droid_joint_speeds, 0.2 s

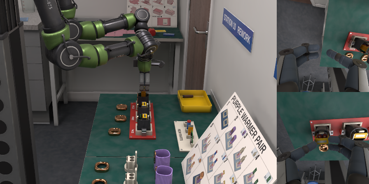R joints -36 8 85 36 -71 118, 432 113 99, -1 3 -100, 4 -100 -4, 26, tips 0 -22 130, 12 21 131, -12 21 131. L joints 23 -3 103 42 -109 80, 429 292 127, 4 -2 -100, 5 -100 2, 17, tips 0 17 129, 12 -16 130, -12 -16 130. Torso joints 741. Base. Camera 410 -1378 706, 0 92 -39, 100 1 1

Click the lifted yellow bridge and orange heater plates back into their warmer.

[0.01, 0.01, -0.16, 0.03, 0.12, -0.10, 0.91, 0.000, 0.000, 0.000, 0.000, 0.000, 0.000, 0.000, 0.000, 0.000, 0.00, 0.00, 0.00, 0.00, 0.00, 0.00, 0.87, 0.000, 0.000, 0.000, 0.000, 0.000, 0.000, 0.000, 0.000, 0.000, 0.000, 0.000, 0.000, 0.00]
